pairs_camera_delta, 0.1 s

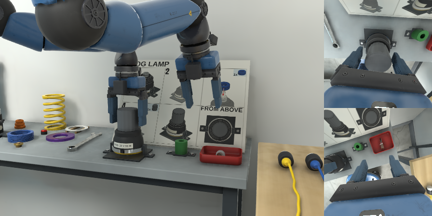R 104 -15 781, 19 89 41, 91 0 -41, 63. L -97 34 889, 0 99 17, 91 7 -42, 84. Camera 1045, 0 -99 -17

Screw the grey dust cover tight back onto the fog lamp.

R: position x=+0 y=+0 z=+0 | L: position x=-2 y=-24 z=-5
